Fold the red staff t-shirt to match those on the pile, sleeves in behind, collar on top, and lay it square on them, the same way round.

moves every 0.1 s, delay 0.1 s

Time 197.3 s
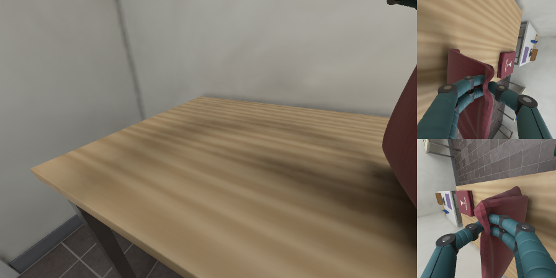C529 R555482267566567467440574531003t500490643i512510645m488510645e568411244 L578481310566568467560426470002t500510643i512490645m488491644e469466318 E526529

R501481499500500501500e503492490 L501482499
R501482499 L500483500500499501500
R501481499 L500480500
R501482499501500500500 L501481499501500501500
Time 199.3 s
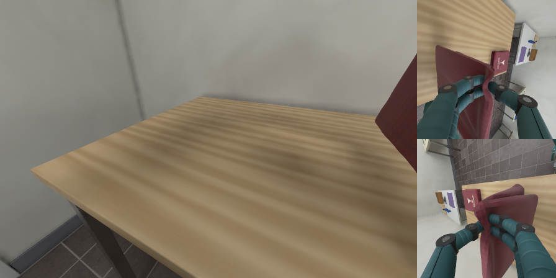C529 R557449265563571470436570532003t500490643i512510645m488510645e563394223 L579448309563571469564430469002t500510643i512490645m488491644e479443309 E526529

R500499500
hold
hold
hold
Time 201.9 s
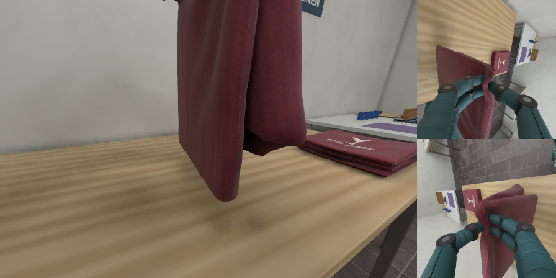C517 R505453296563571531436570470003t500490643i512510645m488510645e541398275 L484452341563572530565430531002t500510643i512490645m488491644e423447263 E474517

B500495500
B500493500
B500492500
B500490500
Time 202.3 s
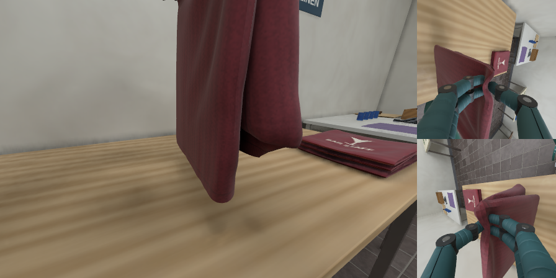C517 R505453296563571531436570470003t500490643i512510645m488510645e541398274 L484452341563572530565430531002t500510643i512490645m488491644e423447263 E474517

B500489500
B500487501
B500486501
B500484500
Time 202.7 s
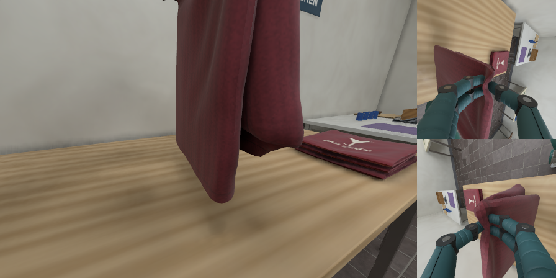C517 R505453296563571531436570470003t500490643i512510645m488510645e541398275 L484452341563572530565430531002t500510643i512490645m488491644e423447263 E474517

B500482500
B500481500
B500479500
B500478500
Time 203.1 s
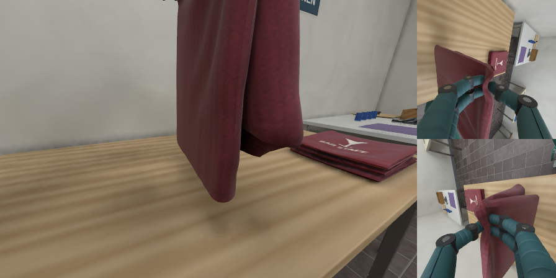C517 R505453296563571531436570470003t500490643i512510645m488510645e540398274 L484452341563572530565430531002t500510643i512490645m488491644e422447262 E474517

B500476501
B500475501
B500474501
B500472500
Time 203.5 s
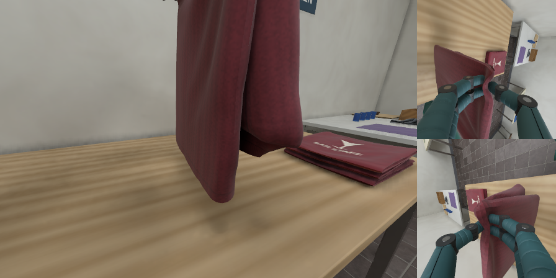C517 R505453296563571531436570470003t500490643i512510645m488510645e540398274 L484452341563572530565430531002t500510643i512490645m488491644e422447262 E474517

B500471500
B500470501
B500469501
B500468501
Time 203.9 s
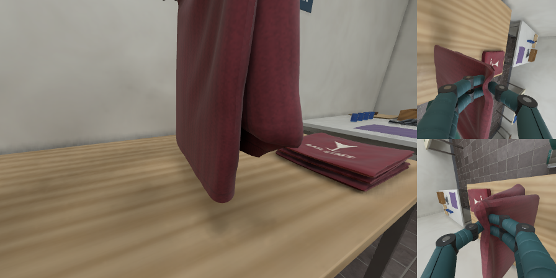C517 R505453296563571531436570470003t500490643i512510645m488510645e539398274 L484452341563572530565430531002t500510643i512490645m488491644e422447262 E474517

B500467500
B500465500
B500465501
B500464501
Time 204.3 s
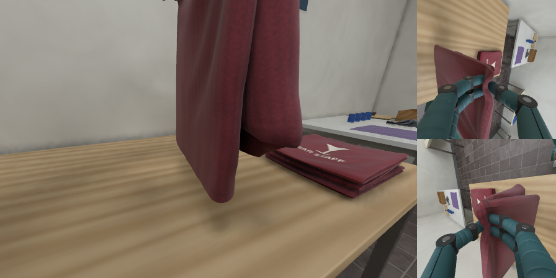C517 R505453296563571531436570470003t500490643i512510645m488510645e539398274 L484452341563572530565430531002t500510643i512490645m488491644e421447262 E474517

B500463501
B500462501
B500462501
B500461500
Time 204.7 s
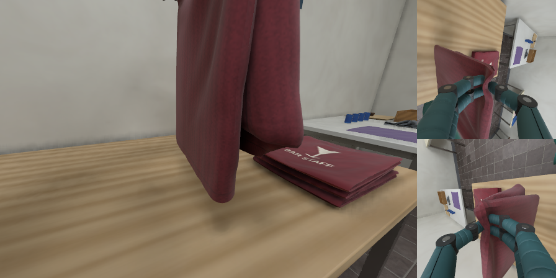C517 R505453296563571531436570470003t500490643i512510645m488510645e539398274 L484452341563572530565430531002t500510643i512490645m488491644e421447262 E474517

B500460500
B500460501
B500459501
B500459501
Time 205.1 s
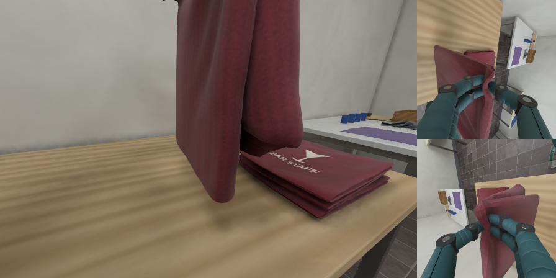C517 R505453296563571531436570470003t500490643i512510645m488510645e539398274 L484452341563572530565430531003t500510643i512490645m488491644e421447262 E474517

B500459501
B500458501
B500458501
B500459500
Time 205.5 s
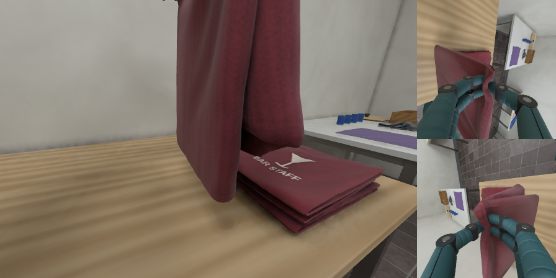C517 R505453296563571531436570470003t500490643i512510645m488510645e539398274 L484452341563572530565430531003t500510643i512490645m488491644e421447262 E474517

B500459500
B500458501
B500458501
B500459501
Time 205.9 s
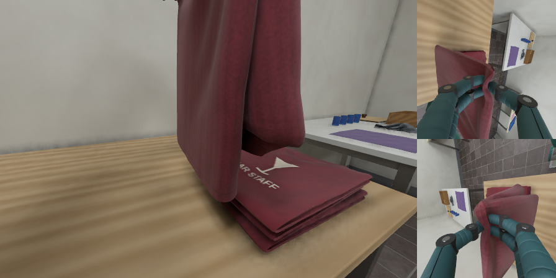C517 R505453296563571531436570470003t500490643i512510645m488510645e539398274 L484452341563572530565430531003t500510643i512490645m488491644e421447262 E474517

B500459501
B500459501
B500460501
B500461501
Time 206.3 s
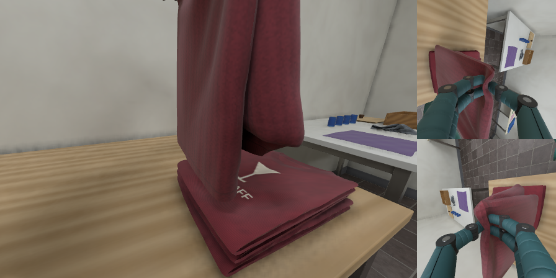C517 R505453296563571531436570470003t500490643i512510645m488510645e539398274 L484452341563572530565430531003t500510643i512490645m488491644e421447262 E474517

B500461500
B500461500
B500462501
B500462501
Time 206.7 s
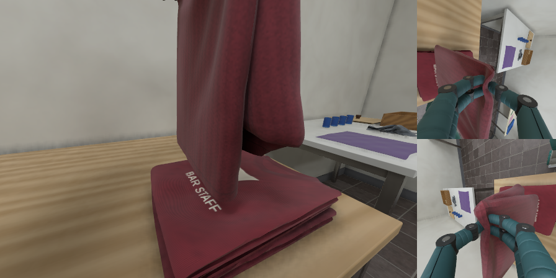C517 R505453296563571531436570470003t500490643i512510645m488510645e539398274 L484452341563572530565430531003t500510643i512490645m488491644e421447262 E474517

B500463501
B500464501
B500466501
B500467500
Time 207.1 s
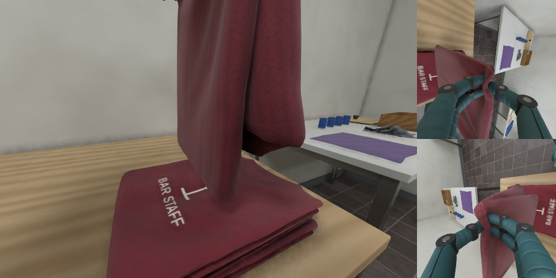C517 R505453296563571531436570470003t500490643i512510645m488510645e539398274 L484452341563572530565430531003t500510643i512490645m488491644e421447262 E474517

B500467500
B500468501
B500470501
B500471500
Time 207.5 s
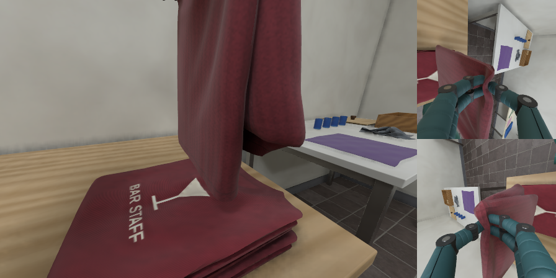C517 R505453296563571531436570470003t500490643i512510645m488510645e539398274 L484452341563572530565430531003t500510643i512490645m488491644e421447262 E474517

B500472500
B500473501
B500474501
B500476500
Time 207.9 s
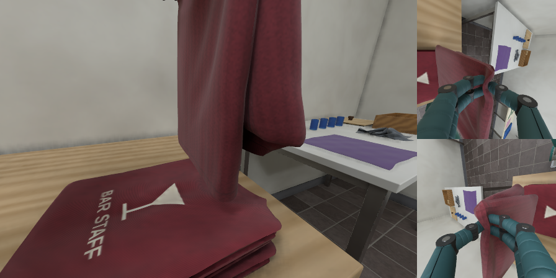C517 R505453296563571531436570470003t500490643i512510645m488510645e539398274 L484452341563572530565430531003t500510643i512490645m488491644e422447262 E474517

B500477500
B500479500
B500480501
B500481501
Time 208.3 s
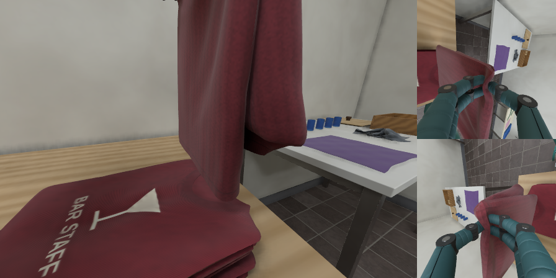C517 R505453296563571531436570470003t500490643i512510645m488510645e540398274 L484452341563572530565430531002t500510643i512490645m488491644e422447262 E474517

B500483500
B500485500
B500487500
B500488500
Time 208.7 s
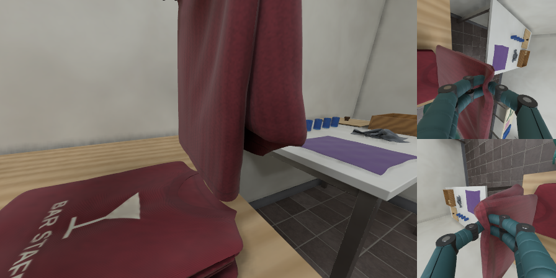C517 R505453296563571531436570470003t500490643i512510645m488510645e540398274 L484452341563572530565430531002t500510643i512490645m488491644e422447262 E474517

B500490500
B500491500
B500493500
B500495500
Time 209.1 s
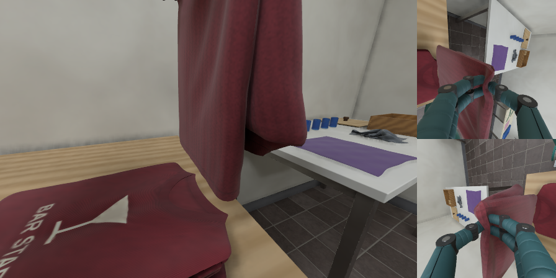C517 R505453296563571531436570470003t500490643i512510645m488510645e540398274 L484452341563572530565430531002t500510643i512490645m488491644e423447262 E474517

B500497501
B500498501
hold
hold
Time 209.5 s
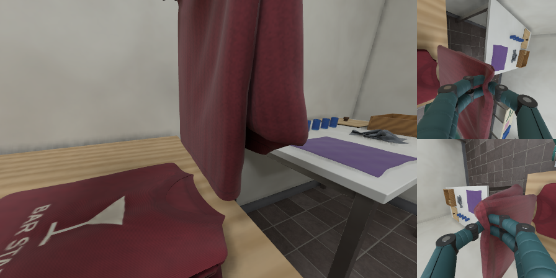C517 R505453296563571531436570470003t500490643i512510645m488510645e541398275 L484452341563572530565430531002t500510643i512490645m488491644e423447263 E474517

hold
hold
hold
hold
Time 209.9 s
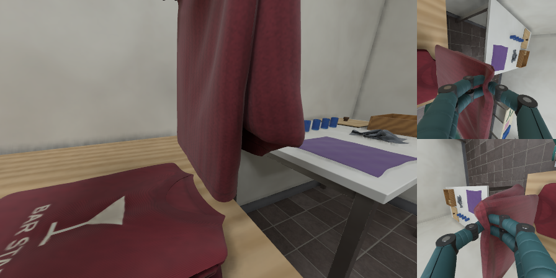C517 R505453296563571531436570470003t500490643i512510645m488510645e541398275 L484452341563572530565430531002t500510643i512490645m488491644e423447263 E474517

hold
hold
hold
hold
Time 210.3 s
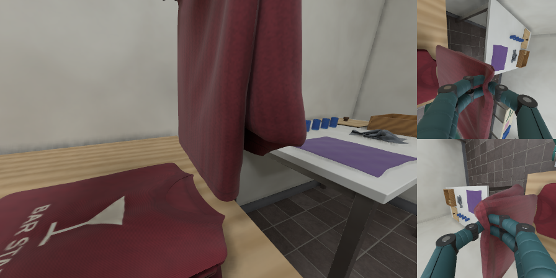C517 R505453296563571531436570470003t500490643i512510645m488510645e541398275 L484452341563572530565430531002t500510643i512490645m488491644e423447263 E474517

hold
hold
hold
hold
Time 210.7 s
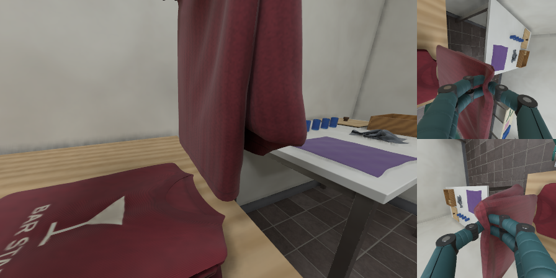C517 R505453296563571531436570470003t500490643i512510645m488510645e541398275 L484452341563572530565430531002t500510643i512490645m488491644e423447263 E474517

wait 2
R502500500 L502501500
R504501500 L504501500
R506501500499501500500 L506502501
R507502500 L507503501499501500500
